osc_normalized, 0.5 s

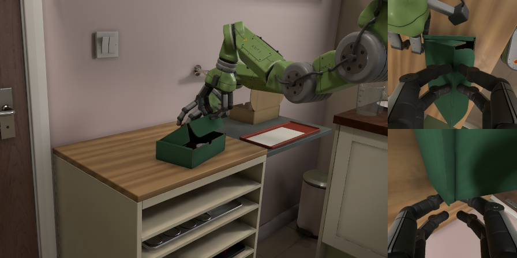R 689 -138 926, 50 47 -72, 6 82 57, 14, tips 18 -15 147, 18 15 147, -18 15 147, -18 -14 147. L 569 -74 1009, 27 -2 -96, -96 7 -27, 7, tips 19 14 143, 18 -9 141, -18 -9 141, -18 16 143. Base. Camera 73 1050 1327, 42 -86 -29, -89 -45 5

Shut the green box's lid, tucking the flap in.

[0.000, 0.000, 0.000, 0.000, 0.000, 0.000, 0.81, 0.001, 0.007, -0.002, 0.000, 0.000, 0.000, 0.000, 0.000, 0.000, 0.000, 0.000, 0.000, 0.001, 0.005, -0.070, -0.032, -0.413, 0.006, 0.52, 0.000, 0.042, 0.017, 0.000, -0.075, 0.027, 0.000, -0.076, 0.026, 0.000, 0.085, 0.035, 0.000, 0.000, 0.000]
